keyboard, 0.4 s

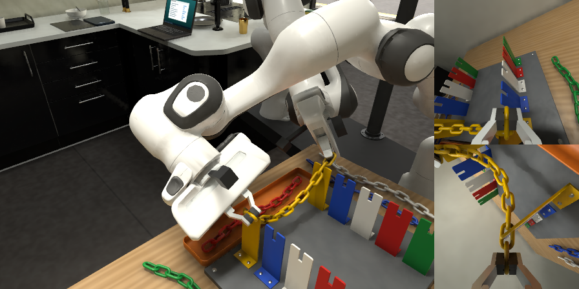R 242 425 608, 9 40 -91, 47 79 39, 6. L 50 420 423, 72 47 -52, -70 42 -58, 6. Camera 570, -1 54 84, 100 2 0

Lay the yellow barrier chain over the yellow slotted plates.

R> f4 x6 L> f4 x5
